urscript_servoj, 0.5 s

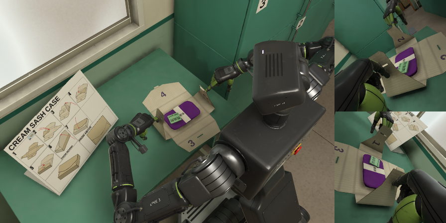R joints 17 80 -44 121 97 -27 -38, 366 -233 898, 12 20 -97, 53 82 23, 70, tips 15 -12 123, 15 102 125, 6 44 75, -10 40 66, -22 39 60. L joints 28 45 -39 99 99 -59 -60, 427 119 883, 4 -34 -94, -14 93 -35, 51, tips 15 -2 124, 15 -92 125, 6 -44 75, -10 -40 66, -22 -39 59. Torso joints 462. Base. Camera -113 535 2028, 41 -38 -83, -69 -72 0
servoj([0.2992, 1.3963, -0.7724, 2.1188, 1.6966, -0.4718, -0.6681]) # right
rq_move(69) # right
set_thumb([0.015, -0.012, 0.123]) # right
set_index([0.015, 0.102, 0.125]) # right
set_middle([0.006, 0.044, 0.075]) # right
set_ring([-0.010, 0.040, 0.066]) # right
set_little([-0.022, 0.039, 0.060]) # right
servoj([0.4873, 0.7830, -0.6744, 1.7278, 1.7245, -1.0280, -1.0527]) # left
rq_move(119) # left
set_thumb([0.015, -0.002, 0.124]) # left
set_index([0.015, -0.092, 0.125]) # left
set_middle([0.006, -0.044, 0.075]) # left
set_ring([-0.010, -0.040, 0.066]) # left
set_little([-0.022, -0.039, 0.059]) # left
set_torso([0.462])
set_base([0.000, 0.000, 0.0000])

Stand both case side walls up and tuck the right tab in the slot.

servoj([0.1382, 1.1715, -0.6601, 1.9497, 2.0978, -0.4834, -1.2837]) # right
set_thumb([0.016, -0.011, 0.124]) # right
set_index([0.015, 0.105, 0.124]) # right
set_ring([-0.010, 0.040, 0.067]) # right
set_little([-0.021, 0.039, 0.059]) # right
servoj([0.3460, 0.6312, -0.5897, 1.5808, 1.9324, -0.9942, -1.3939]) # left
set_middle([0.006, -0.044, 0.074]) # left
set_little([-0.021, -0.039, 0.060]) # left
set_base([0.000, 0.000, 0.0001])
